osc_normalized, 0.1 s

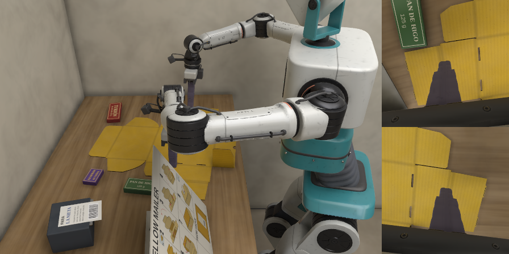R 532 -268 72, 5 6 -100, 16 -99 -5, 0. L 467 129 71, 7 -4 -100, 16 -99 5, 0. Base. Camera 110 992 804, 27 -80 -54, -95 -30 -3

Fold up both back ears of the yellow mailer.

[0.103, 0.000, -0.063, -0.029, -0.017, -0.004, 1.00, 0.094, 0.035, -0.062, 0.031, -0.011, 0.004, 1.00, 0.000, 0.000, 0.000]
